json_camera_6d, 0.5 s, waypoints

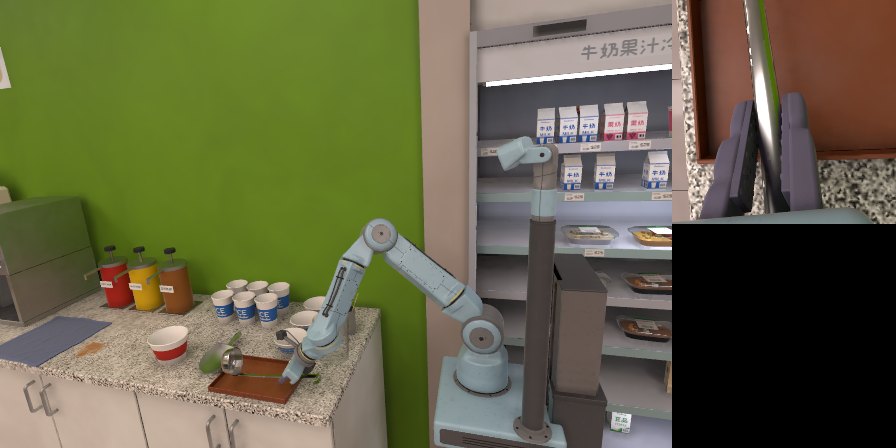R -151 450 1221, -62 70 35, 23 -26 94, 15. Base. Camera 777, -8 -96 -25
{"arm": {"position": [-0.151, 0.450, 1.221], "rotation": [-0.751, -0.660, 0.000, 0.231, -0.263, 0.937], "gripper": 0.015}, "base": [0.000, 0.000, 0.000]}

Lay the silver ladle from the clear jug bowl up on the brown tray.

{"arm": {"position": [-0.149, 0.463, 1.223], "rotation": [-0.762, -0.648, -0.008, 0.218, -0.268, 0.938], "gripper": 0.000}, "base": [0.000, 0.000, 0.000]}
